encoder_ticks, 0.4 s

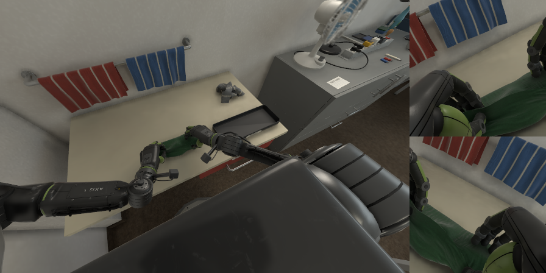R joints -3 42 -33 128 3 -39 50, 400 -111 806, 32 37 -87, 89 19 41, 36, tips 16 22 124, 21 70 125, 4 78 125, -12 70 122, -27 72 109. L joints 69 31 -120 125 -17 -78 123, 398 15 807, 37 -33 -87, -90 9 -42, 1, tips 17 -46 117, 20 -60 122, 4 -65 123, -13 -67 122, -28 -69 109. Torso joints 393. Base. Head -26 57. Camera 84 -31 1348, 49 -23 -84, -44 -90 0
2009,2527,1676,3505,2085,1599,2614,36,16,22,124,21,70,125,4,78,125,-12,70,122,-27,72,109,2829,2399,681,3474,1852,1156,3447,1,17,-46,117,20,-60,122,4,-65,123,-13,-67,122,-28,-69,109,393,0,0,2048,1754,2700

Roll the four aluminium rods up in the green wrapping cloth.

1935,2507,1711,3501,2002,1686,2622,0,17,49,117,21,54,122,4,66,124,-12,64,122,-27,66,109,2796,2395,663,3469,1763,1118,3455,7,16,-37,123,20,-58,124,4,-61,125,-13,-58,122,-28,-60,109,393,0,0,2048,1755,2700
